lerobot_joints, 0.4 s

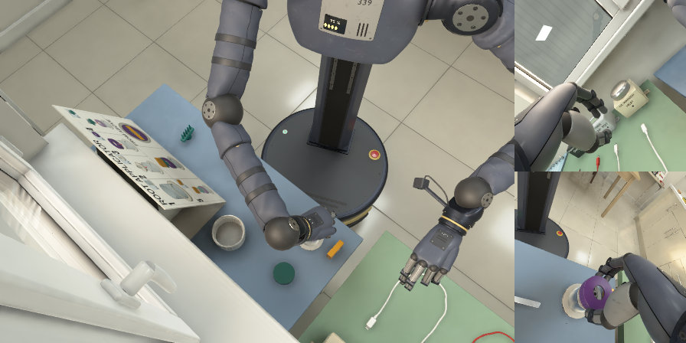R joints 54 3 -63 57 83 -91 -96, 478 41 87, 1 0 -100, -78 63 -1, 52, tips 16 14 124, 24 80 125, 6 80 125, -10 43 56, -22 42 50. L joints 7 60 -29 113 12 -23 35, 549 279 173, 53 -5 -85, -76 41 -50, 26, tips 14 -26 124, 23 -67 125, 6 -67 125, -10 -40 66, -21 -39 60. Torso joints 739. Base. Camera 809 60 1144, -38 -17 -91, -31 95 -5
{"right_j1.pos": 53.5, "right_j2.pos": 2.8, "right_j3.pos": -62.7, "right_j4.pos": 56.6, "right_j5.pos": 83.1, "right_j6.pos": -91.4, "right_j7.pos": -95.8, "right_grip.pos": 54, "right_thumb_x.pos": 15.6, "right_thumb_y.pos": 13.8, "right_thumb_z.pos": 124.3, "right_index_x.pos": 24.2, "right_index_y.pos": 80.4, "right_index_z.pos": 125.2, "right_middle_x.pos": 6.4, "right_middle_y.pos": 80.5, "right_middle_z.pos": 125.1, "right_ring_x.pos": -9.9, "right_ring_y.pos": 43.3, "right_ring_z.pos": 55.6, "right_little_x.pos": -21.9, "right_little_y.pos": 41.9, "right_little_z.pos": 50.4, "left_j1.pos": 6.7, "left_j2.pos": 59.8, "left_j3.pos": -28.9, "left_j4.pos": 113.1, "left_j5.pos": 12.2, "left_j6.pos": -23.1, "left_j7.pos": 34.5, "left_grip.pos": 27, "left_thumb_x.pos": 14.4, "left_thumb_y.pos": -26.2, "left_thumb_z.pos": 123.9, "left_index_x.pos": 23.4, "left_index_y.pos": -66.8, "left_index_z.pos": 125.3, "left_middle_x.pos": 6.3, "left_middle_y.pos": -67.1, "left_middle_z.pos": 125.2, "left_ring_x.pos": -10.0, "left_ring_y.pos": -40.3, "left_ring_z.pos": 66.1, "left_little_x.pos": -21.5, "left_little_y.pos": -38.6, "left_little_z.pos": 59.7, "t1.pos": 738.5, "forward.pos": 0.0, "left.pos": 0.0, "turn_left.pos": 0.0}

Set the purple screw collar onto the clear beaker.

{"right_j1.pos": 52.7, "right_j2.pos": 2.1, "right_j3.pos": -63.0, "right_j4.pos": 54.0, "right_j5.pos": 82.5, "right_j6.pos": -90.2, "right_j7.pos": -98.0, "right_grip.pos": 38, "right_thumb_x.pos": 17.4, "right_thumb_y.pos": 43.2, "right_thumb_z.pos": 118.1, "right_index_x.pos": 22.9, "right_index_y.pos": 65.9, "right_index_z.pos": 123.3, "right_middle_x.pos": 6.2, "right_middle_y.pos": 64.8, "right_middle_z.pos": 121.2, "right_ring_x.pos": -10.0, "right_ring_y.pos": 43.5, "right_ring_z.pos": 55.4, "right_little_x.pos": -21.5, "right_little_y.pos": 41.9, "right_little_z.pos": 50.4, "left_j1.pos": 6.7, "left_j2.pos": 59.8, "left_j3.pos": -28.8, "left_j4.pos": 113.1, "left_j5.pos": 12.1, "left_j6.pos": -23.1, "left_j7.pos": 34.5, "left_grip.pos": 27, "left_thumb_x.pos": 14.5, "left_thumb_y.pos": -26.0, "left_thumb_z.pos": 124.0, "left_index_x.pos": 23.4, "left_index_y.pos": -66.9, "left_index_z.pos": 125.3, "left_middle_x.pos": 6.3, "left_middle_y.pos": -67.2, "left_middle_z.pos": 125.1, "left_ring_x.pos": -10.1, "left_ring_y.pos": -40.3, "left_ring_z.pos": 65.4, "left_little_x.pos": -21.3, "left_little_y.pos": -38.6, "left_little_z.pos": 59.7, "t1.pos": 738.5, "forward.pos": 0.0, "left.pos": 0.0, "turn_left.pos": 0.0}
